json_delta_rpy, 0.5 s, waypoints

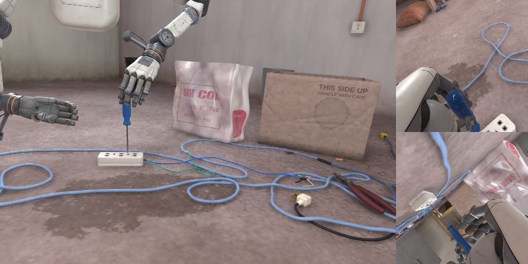R 391 -25 122, 74 67 3, -64 72 -28, 50, tips 15 14 124, 21 79 125, 4 79 125, -12 80 122, -27 82 109. L 432 155 193, -1 -30 -95, -94 33 -9, 11, tips 16 -34 123, 24 -59 126, 4 -61 125, -13 -52 122, -28 -55 109. Camera 1246 157 329, -93 25 -26, 24 97 7

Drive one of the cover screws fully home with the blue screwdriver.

{"right": {"position": {"x": 0.0, "y": -0.3, "z": -0.2}, "thumb": {"thumb_x": 0.0, "thumb_y": -0.2, "thumb_z": 0.2}, "index": {"index_x": 0.0, "index_y": 0.2, "index_z": 0.0}, "middle": {"middle_x": 0.0, "middle_y": 0.2, "middle_z": 0.0}, "ring": {"ring_x": 0.0, "ring_y": -0.2, "ring_z": 0.0}}, "left": {"position": {"x": -0.7, "y": 1.7, "z": -3.4}, "rotation": {"roll": 1.7, "pitch": -0.5, "yaw": -16.4}, "grip": 0.01, "thumb": {"thumb_x": 0.0, "thumb_y": -28.4, "thumb_z": -12.7}, "index": {"index_x": -4.0, "index_y": 18.5, "index_z": -7.9}, "middle": {"middle_x": 0.3, "middle_y": 14.0, "middle_z": -7.1}, "ring": {"ring_x": 0.0, "ring_y": 0.2, "ring_z": 0.0}, "little": {"little_x": -0.3, "little_y": -0.8, "little_z": 0.0}}}
